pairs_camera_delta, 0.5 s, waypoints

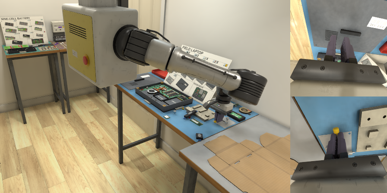R 376 115 1155, -5 90 44, -58 -38 72, 2. L -97 -223 1595, -4 90 44, 83 -22 51, 15. Base. Camera 624, 3 -90 -44

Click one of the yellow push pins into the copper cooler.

R: position x=-81 y=-63 z=+51 rotation rx=-4.1 ry=+21.4 rz=+30.8 grip=-2 | L: position x=+44 y=+1 z=-57 rotation rx=-4.4 ry=-14.4 rz=-2.8 grip=+6 | base forward=+0 left=+0 turn_left=+0.0
